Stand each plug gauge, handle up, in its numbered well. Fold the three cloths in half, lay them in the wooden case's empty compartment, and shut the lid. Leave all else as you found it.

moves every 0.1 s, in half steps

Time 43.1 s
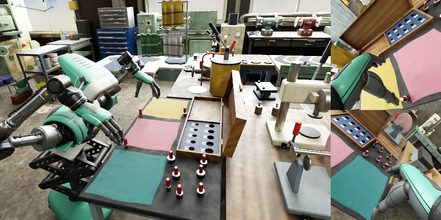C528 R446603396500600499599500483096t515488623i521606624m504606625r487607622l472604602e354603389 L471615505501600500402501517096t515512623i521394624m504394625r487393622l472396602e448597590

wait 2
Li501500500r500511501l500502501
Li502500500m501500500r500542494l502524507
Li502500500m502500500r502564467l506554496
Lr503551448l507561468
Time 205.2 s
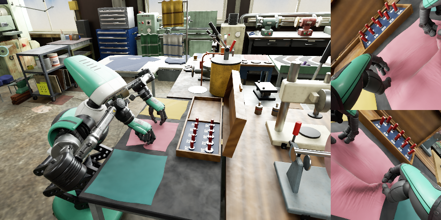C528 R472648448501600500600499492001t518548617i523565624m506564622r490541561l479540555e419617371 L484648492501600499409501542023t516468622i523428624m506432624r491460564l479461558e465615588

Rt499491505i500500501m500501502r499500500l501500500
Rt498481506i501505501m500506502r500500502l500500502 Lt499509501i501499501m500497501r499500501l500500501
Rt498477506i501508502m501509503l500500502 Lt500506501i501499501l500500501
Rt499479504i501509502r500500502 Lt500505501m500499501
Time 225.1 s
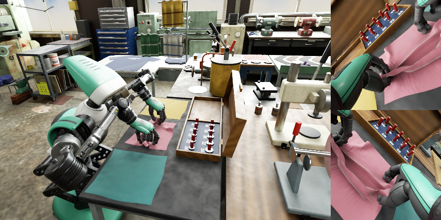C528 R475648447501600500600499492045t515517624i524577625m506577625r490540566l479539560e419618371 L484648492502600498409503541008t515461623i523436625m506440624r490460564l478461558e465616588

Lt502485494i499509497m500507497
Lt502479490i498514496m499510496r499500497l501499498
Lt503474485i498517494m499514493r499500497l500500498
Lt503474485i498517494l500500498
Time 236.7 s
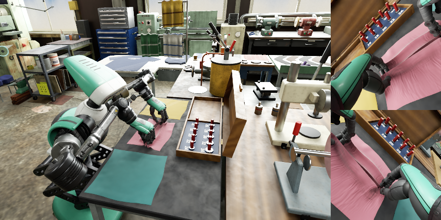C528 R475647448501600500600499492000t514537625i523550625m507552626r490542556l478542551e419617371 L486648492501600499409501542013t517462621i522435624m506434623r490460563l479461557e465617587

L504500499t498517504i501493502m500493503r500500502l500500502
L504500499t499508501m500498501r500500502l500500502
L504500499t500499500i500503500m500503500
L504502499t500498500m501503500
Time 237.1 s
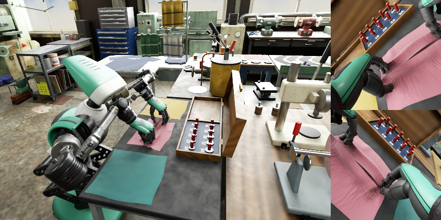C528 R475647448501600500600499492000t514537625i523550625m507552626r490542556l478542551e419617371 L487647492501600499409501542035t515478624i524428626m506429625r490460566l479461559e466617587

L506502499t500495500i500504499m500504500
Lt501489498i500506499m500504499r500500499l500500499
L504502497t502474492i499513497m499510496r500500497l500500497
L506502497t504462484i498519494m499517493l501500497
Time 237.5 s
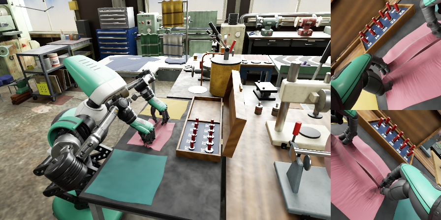C528 R475647448501600500600499492000t514537625i523550625m507552626r490542556l478542551e419617371 L487648491501600499409501542016t516467622i523436624m506435624r490460565l478461558e466617587

L506500499t504468485i498517494m499516493r500500497
L504498499t503479490i498513496m500512496r500500497l501499498
L504498499t503479489i498514495m500511496l501500498
L504500499t503478488i497516494m500513495r500500497l500500498
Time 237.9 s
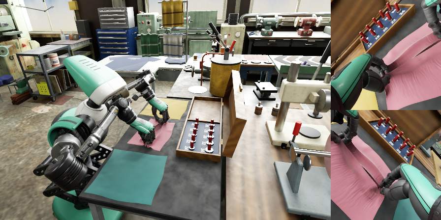C528 R475647448501600500600499492000t514537625i523550625m507552626r490542556l478542551e419617371 L488647491501600499409501542000t517454619i523441624m506442622r490460561l479460555e466617587

L504500499t503476487i497518493m499514494r500500497l500500498
L506500497l500500498
Lt503475486i498519492m499514493r500499498l500499498
L504502499t504474486i498520492m501515493l500499498
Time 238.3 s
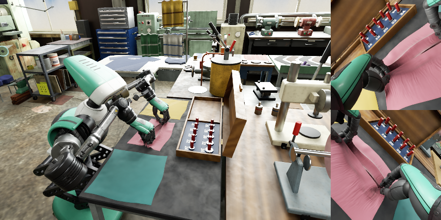C528 R475647448501600500600499492000t514537625i523550625m507552626r490542556l478542551e419617371 L489647491501600499409501542000t516454620i522441625m504444623r491460559l479460553e466617586

L504500499r499499499
Lt504474485r499499499l500499499
Lt503472484i498522491m495516492
Lr500499499l500499499
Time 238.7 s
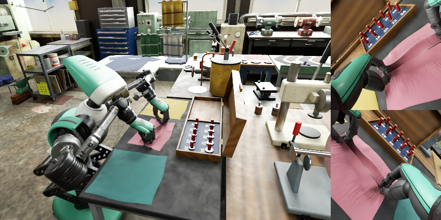C528 R475647448501600500600499492000t514537625i523550625m507552626r490542556l478542551e419617371 L490647491501600499409501542000t518455620i524442625m510444624r490459557l478459551e466617586

Lt502471484m495517491r500499499
Lt502471483i491516493m495518491r500498499
Lt503470483
Lm497518490
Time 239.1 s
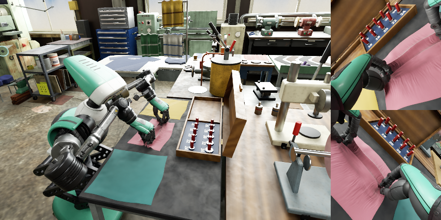C528 R475647448501600500600499492000t514537625i523550625m507552626r490542556l478542551e419617371 L490647491501600499409501542000t517453621i529448624m507445624r490457556l478458551e466617586

Li491516492m498519489
R502500498 L502498500t504470482
R502496498 L502494500i493519491
R504490497 L502490502t506470482i499523489
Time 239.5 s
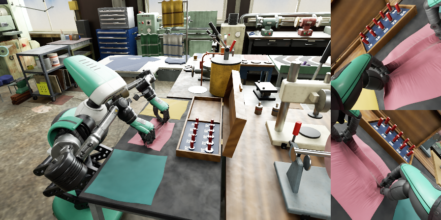C528 R475647447501600500600499492000t514537625i523550625m507552626r490542556l478542551e419617371 L490647491501600499409501542000t514453621i520442626m505446624r490457556l478458551e466617586

R504484499 L500484502t506470482
R504478499 L500476500
R504472499 L500472500
R504466499 L502468500
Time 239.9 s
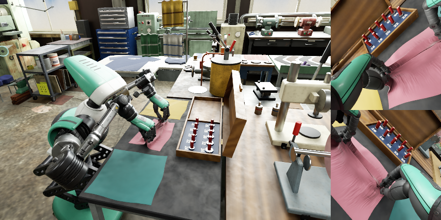C528 R476643447501600500600499492000t514537625i523550625m507552626r490542556l478542551e420616372 L490642491501600499409501542000t516452621i523443626m505445625r490457556l478458551e466615585

R506464499 L502464500
R506462499 L500462500e497482494
R506462499 L500462500e495480497
R506462497 L500462500
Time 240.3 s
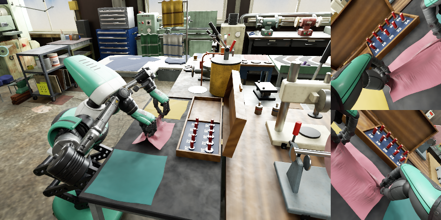C528 R477636447501600500600499492000t514537625i523550625m507552626r490542556l478542551e421613373 L490636491501600499409501542000t516452621i523443626m505445625r490457556l478458551e466612584

R506462497 L502462500
R506462499 L502462500
R506462499 L502460500
R506462499 L500460500
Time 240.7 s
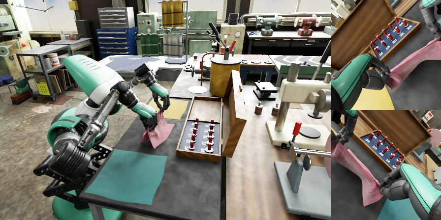C528 R479627446501600500600499492000t514537625i523550625m507552626r490542556l478542551e422610375 L491626491501600499409501542000t516452621i523443626m505445625r490457556l478458551e466609582

R506460499 L500462500
R506462499 L502464500
R506466497 L502466500
R506470499 L500470500
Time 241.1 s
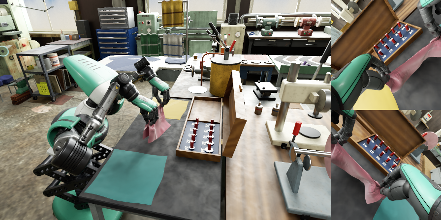C528 R480619446501600500600499492000t514537625i523550625m507552626r490542556l478542551e424607377 L491619491501600499409501542000t516452621i523443626m505445625r490457556l478458551e466606580

R504472499e499484508 L500472500
R502478500 L500476500e495486495
R502482500 L500482500e493486497
R502486500 L500486500
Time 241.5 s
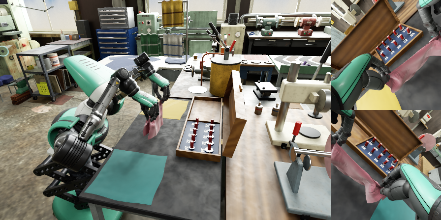C528 R481614446501600500600499492000t514537625i523550625m507552626r490542556l478542551e424605379 L491614491501600499409501542000t516452621i523443626m505445625r490457556l478458551e465603579

R502490500 L500492500
hold
hold
hold
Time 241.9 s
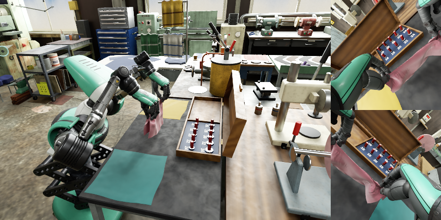C528 R481613446501600500600499492000t514537625i523550625m507552626r490542556l478542551e425604379 L491613490501600499409501542000t516452621i523443626m505445625r490457556l478458551e465603578

hold
hold
hold
hold
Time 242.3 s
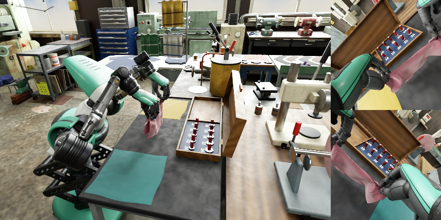C528 R481613446501600500600499492000t514537625i523550625m507552626r490542556l478542551e425604379 L491613490501600499409501542000t516452621i523443626m505445625r490457556l478458551e465603578

hold
hold
hold
hold
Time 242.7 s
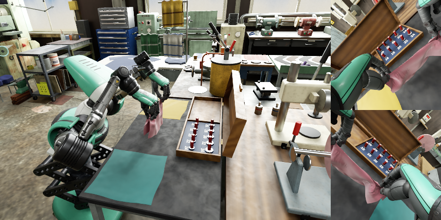C528 R481613446501600500600499492000t514537625i523550625m507552626r490542556l478542551e425604379 L491613490501600499409501542000t516452621i523443626m505445625r490457556l478458551e465603578

hold
hold
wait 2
R500496498 L502494500
R502492498 L504490501
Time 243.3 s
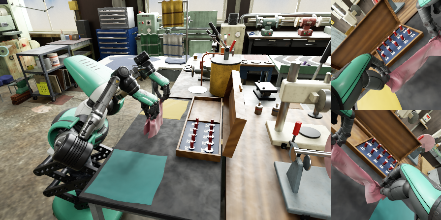C528 R481613446501600500600499492000t514537625i523550625m507552626r490542556l478542551e425604379 L491612490501600499409501542000t516452621i523443626m505445625r490457556l478458551e465603578

R502484498 L506484501
R502480498 L508480501
R501480496 L508478501
R501482496 L509480503
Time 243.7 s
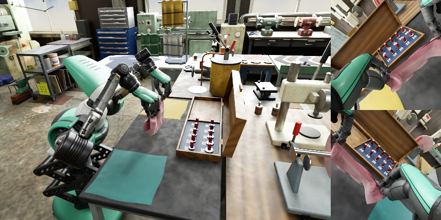C528 R482609445501600500600499492000t514537625i523550625m507552626r490542556l478542551e425603380 L493609491501600499409501542000t516452621i523443626m505445625r490457556l478458551e465601577

R501484496 L508484501
R502488498 L506490501
L502494502
hold
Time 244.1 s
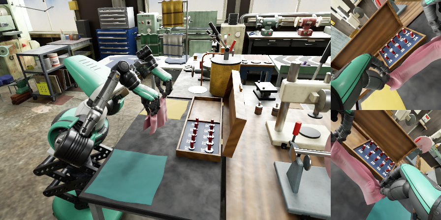C528 R482607445501600500600499492000t514537625i523550625m507552626r490542556l478542551e425602381 L494606491501600499409501542000t516452621i523443626m505445625r490457556l478458551e465601576

R498498498
hold
hold
hold
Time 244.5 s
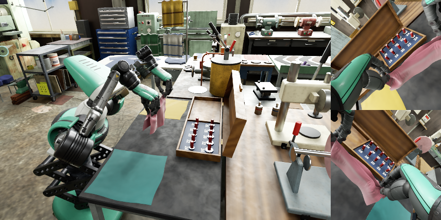C528 R482607445501600500600499492000t514537625i523550625m507552626r490542556l478542551e425602381 L494606491501600499409501542000t516452621i523443626m505445625r490457556l478458551e465601576

B500501500
B502507500
B505518500
B508531500
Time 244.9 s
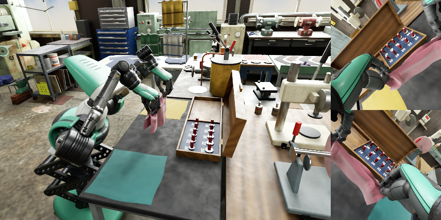C528 R482607446501600501600499492000t514537625i523550625m507552626r490542556l478542551e427602384 L494606492501600499409501542000t516452621i523443626m505445625r490457556l478458551e467601579

B510543500
B512552500
B514558499
B516561499
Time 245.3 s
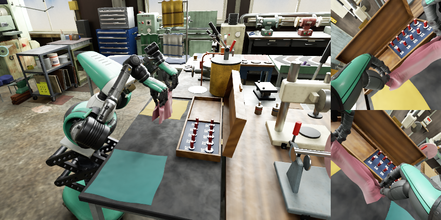C528 R492607468501600500600499492000t514537625i523550625m507552626r490542556l478542551e435602404 L504606514501600499409501542000t516452621i523443626m505445625r490457556l478458551e475601599

B516562500
B515559500
B513553500
B511545500
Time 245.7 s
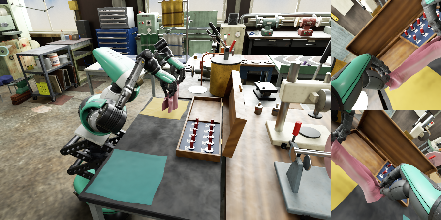C528 R503607492501600500600499491000t514537625i523550625m507552626r490542556l478542551e445602427 L515606538501600499409501542000t516452621i523443626m505445625r490457556l478458551e486601623

B508535500
B506523500
B503511500
hold
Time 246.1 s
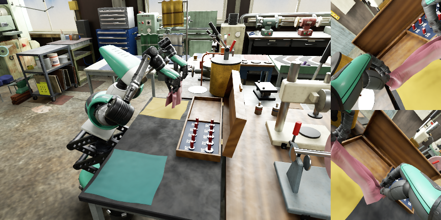C528 R507607503501600500600499491000t514537625i523550625m507552626r490542556l478542551e450602438 L519606548501600498409501542000t516452621i523443626m505445625r490457556l478458551e490601633

hold
hold
hold
hold
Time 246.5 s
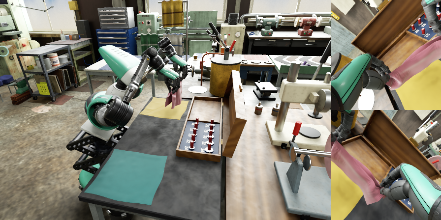C528 R506607502501600500600499491000t514537625i523550625m507552626r490542556l478542551e450602438 L519606547501600499409501542000t516452621i523443626m505445625r490457556l478458551e490601633

hold
hold
hold
hold
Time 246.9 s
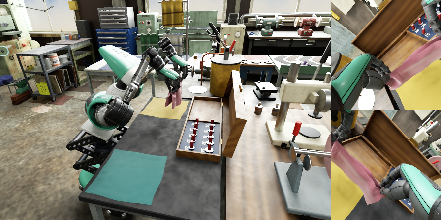C528 R507607502501600500600499491000t514537625i523550625m507552626r490542556l478542551e450602438 L519606548501600499409501542000t516452621i523443626m505445625r490457556l478458551e490601633

hold
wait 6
R502500502 L502500502
R506502501 L506502501
R512506502 L512506502
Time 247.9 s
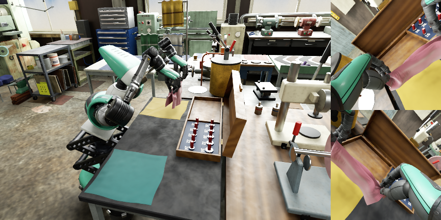C528 R507607502501600500600499491000t514537625i523550625m507552626r490542556l478542551e450602438 L519606548501600499409501542000t516452621i523443626m505445625r490457556l478458551e490601633

R517508503 L517510503
R523510504 L521510505
R527510506 L523512506
R531514505 L530516507
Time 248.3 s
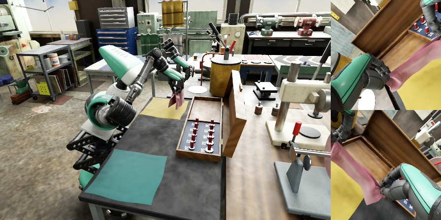C528 R512609503501600500600499491000t514537625i523550625m507552626r490542556l478542551e453603439 L524609548501600499409501542000t516452621i523443626m505445625r490457556l478458551e491603633

R536516506 L534518507502498502500
R539518506500498500500 L537520504
R541520505 L537522504
R539522504 L537524502
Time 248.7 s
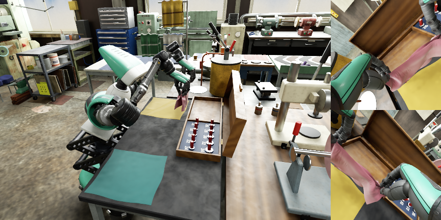C528 R520613504500600500600500492000t514537625i523550625m507552626r490542556l478542551e457605441 L531613549500600500409500541000t516452621i523443626m505445625r490457556l478458551e493606633

R539524502500500500500 L537526502
R536526498e509508503 L534528498
R536528496e509508503 L534528496
R534530494e506508501 L531530493
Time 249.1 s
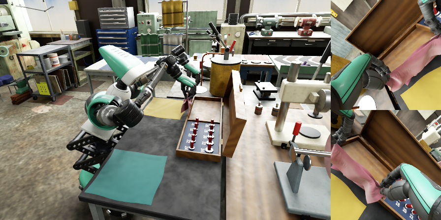C528 R529619504500600500600500492000t514537625i523550625m507552626r490542556l478542551e459606442 L539619549500600500409500541000t516452621i523443626m505445625r490457556l478458551e494609633

R531532493e508512501 L531532493
R531532491 L533532492
R533530492 L533528492
R535530492 L533530491e506506489
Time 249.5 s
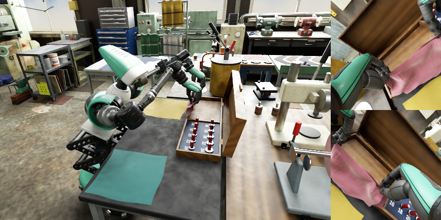C528 R535625502500600500600500492000t514537625i523550625m507552626r490542556l478542551e461609443 L546625547500600500409500541000t516452621i523443626m505445625r490457556l478458551e496612631

R535530492 L533530492
R535528490 L533526492
R533524491 L533524492
R531522491 L529520491
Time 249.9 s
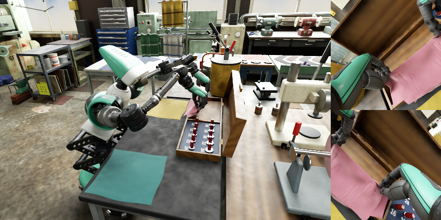C528 R543632500500600500600500492000t514537625i523550625m507552626r490542556l478542551e464613444 L554632545500600500409500541000t516452621i523443626m505445625r490457556l478458551e498614628

R527520491 L525518494
R523518494 L524516496
R519514495 L519514495
R515512495 L515512495
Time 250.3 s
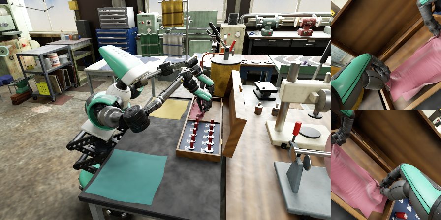C528 R549636499500600500600500492000t514537625i523550625m507552626r490542556l478542551e466615445 L559635544500600500409500541000t516452621i523443626m505445625r490457556l478458551e500615626

R513508496 L512508498
R510504498 L508506499
R504502499 L506504499
hold
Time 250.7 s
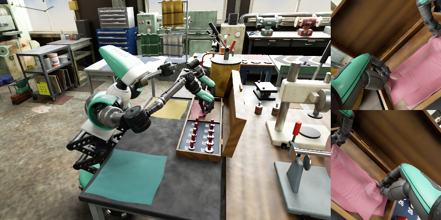C528 R551637498500600500600500492000t514537625i523550625m507552626r490542556l478542551e467615445 L561637543500600500409500541000t516452621i523443626m505445625r490457556l478458551e500616625

R500500498
hold
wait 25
L500498500502500500500
hold
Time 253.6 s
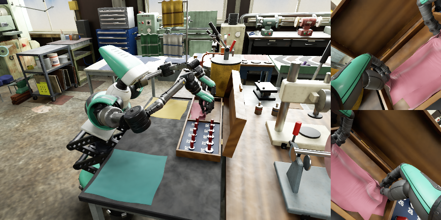C528 R551638498500600500600500492000t514537625i523550625m507552626r490542556l478542551e467616445 L561637543500600500409500541000t516452621i523443626m505445625r490457556l478458551e500616625

hold
hold
hold
hold
L498500500
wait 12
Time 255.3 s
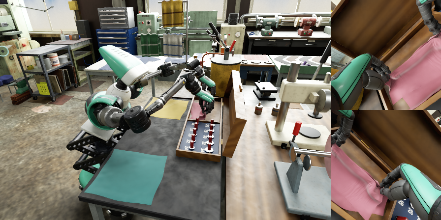C528 R551638498500600500600500492000t514537625i523550625m507552626r490542556l478542551e467616445 L561637543500600500409500541000t516452621i523443626m505446624r490457556l478458551e500616625

hold
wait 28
R502500500 L502500500
R504504499 L506504499
R506508499e498494500 L512508496
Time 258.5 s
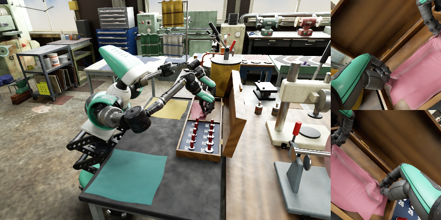C528 R552638498500600500600500492000t514537625i523550625m507552626r490542556l478542551e467616445 L562638543500600500409500541000t516452621i523443626m505447624r490457556l478458551e500616624

R508512499e500496502 L515510495
R510512496e502502502 L517512495
R510514496e504508501 L517512495
R510514496 L519514495
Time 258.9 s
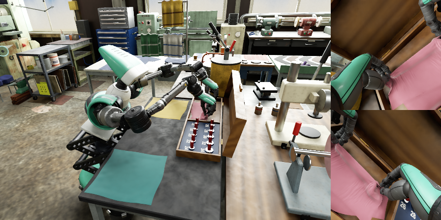C528 R554641497500600500600500492000t514537625i523550625m507552626r490542556l478542551e467616446 L566641542500600500409500541000t517452621i523443626m505448624r490457556l478458551e501617622

R512512496 L521512492
R510510498 L517510495
R508506499 L513508496
R506504499 L510504498
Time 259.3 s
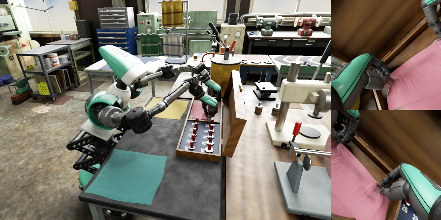C528 R556643497500600500600500492000t514537625i523550625m507552626r490542556l478542551e468617446 L570643540500600500409500541000t517452621i523443626m505448624r490457556l478458551e502618619

R506502497 L508502499
hold
hold
hold
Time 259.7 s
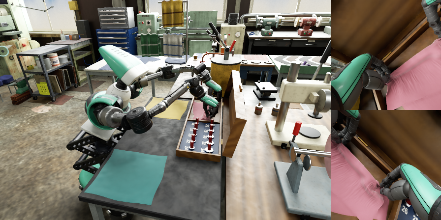C528 R557643497500600500600500492000t514537625i523550625m507552626r490542556l478542551e468617446 L571643540500600500409500541000t517452621i523443626m505448624r490457556l478458551e503619618

hold
hold
Lt503474484i496521490m500513492r500500501l500500501
Lt501490495i498511495m500504497r500502503l500500503
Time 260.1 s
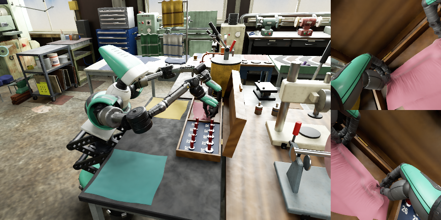C528 R557643497500600500600500492000t514537625i523550625m507552626r490542556l478542551e468617446 L571643540500600500409500541000t518452621i527444626m504448624r490457556l478458551e503619619

Lt498510502i498498499m501493501r500503506l501502506
Lt497518503i497493499m502489501r500502508l501503507
Lt497521504i498494499m502488502l500501503
Lt498514502i500495500m501493501r500500504l500500502
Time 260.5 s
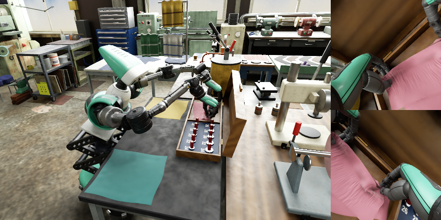C528 R557643497500600500600500492000t514537625i523550625m507552626r490542556l478542551e468617446 L571643540500600500409500541018t515469624i524437625m506436625r490460565l478460557e503619619

Lt499504501i500499501m500498501l500500502
Lt500499500m500501500l501501502
L500500500t500502500i500497500m500497500
L504498499
L508496499
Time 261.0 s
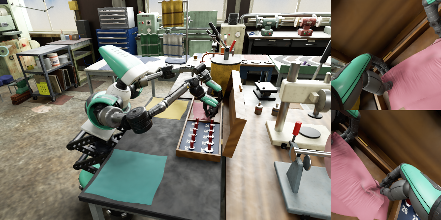C528 R557643497500600500600500492000t514537625i523550625m507552626r490542556l478542551e468617446 L571643540500600500409500541023t515473625i524434625m506436625r490460566l479461559e503619618

L510494496
L512492496m500496501
L512490496m500495501
L512486498m500493501
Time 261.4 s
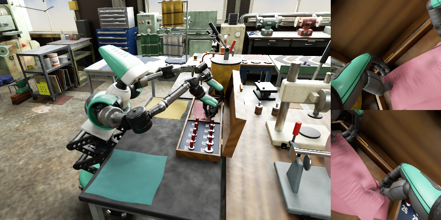C528 R557643497500600500600500492000t514537625i523550625m507552626r490542556l478542551e468617446 L573641540500600500409500541024t515474624i524433625m506436624r490460566l479461559e503618616

L510484496
L508484497
L506484499m500501500
L504488499
